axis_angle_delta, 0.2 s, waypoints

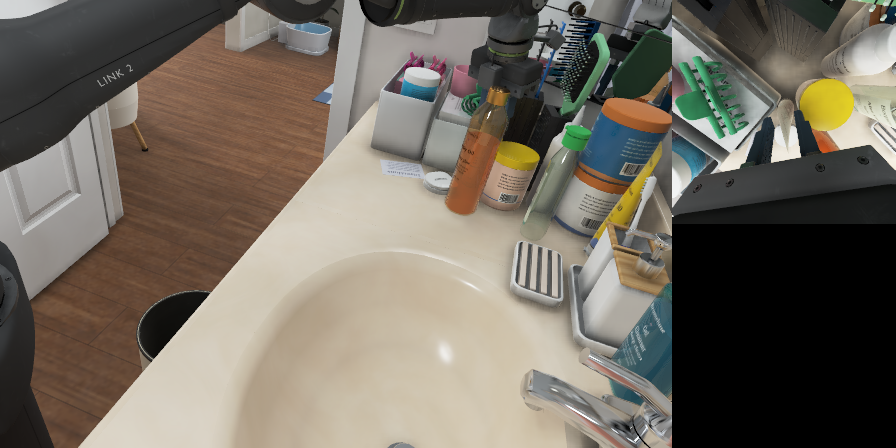R 849 127 942, 21 3 -98, 18 -98 1, 30. Camera 208 -456 1247, 42 70 -58, 89 -43 14

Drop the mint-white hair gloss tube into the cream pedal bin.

position: 0.1 0.0 -0.3; rotation: 0.16 -0.95 0.25 0.1; gripper: 2.4
